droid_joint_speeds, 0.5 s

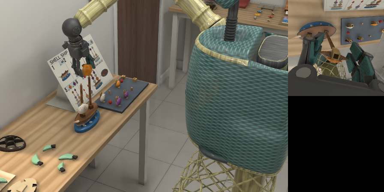R joints 131 8 48 95 130 75 79, 710 27 279, -7 -26 -96, -32 -91 27, 64. Torso joints 611. Base. Camera -231 1483 1134, 34 -79 -50, -91 -41 2

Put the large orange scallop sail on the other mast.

[-0.02, -0.01, -0.01, 0.00, -0.01, -0.02, 0.01, 0.51, 0.000, 0.000, 0.000, 0.000]
